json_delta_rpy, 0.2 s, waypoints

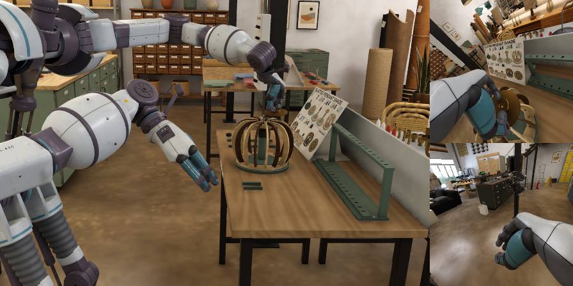R 607 -225 1063, 53 26 -81, 44 -90 0, 15, tips 21 40 154, 33 75 155, 9 75 155. L 696 548 1071, 0 0 -100, -26 -97 0, 18, tips 24 -30 135, 26 -82 136, 9 -56 79. Base. Camera 827 -1150 1437, -20 94 -29, 98 22 2

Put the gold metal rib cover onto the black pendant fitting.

{"right": {"position": {"x": 0.4, "y": -0.2, "z": 0.1}, "rotation": {"roll": -0.1, "pitch": 0.0, "yaw": -0.1}, "thumb": {"thumb_x": 0.1, "thumb_y": -0.4, "thumb_z": -0.2}, "index": {"index_x": 0.0, "index_y": -0.1, "index_z": 0.0}}, "left": {"position": {"x": -24.2, "y": 26.5, "z": -0.6}, "rotation": {"roll": 0.0, "pitch": 0.3, "yaw": 0.1}, "grip": 0.03, "thumb": {"thumb_x": 1.6, "thumb_y": -17.0, "thumb_z": -8.1}, "index": {"index_x": 3.1, "index_y": 17.9, "index_z": -9.0}, "middle": {"middle_x": 0.1, "middle_y": 0.3, "middle_z": -0.1}}, "base": {"forward": 0.1, "left": -0.1, "turn_left": 0.0}}
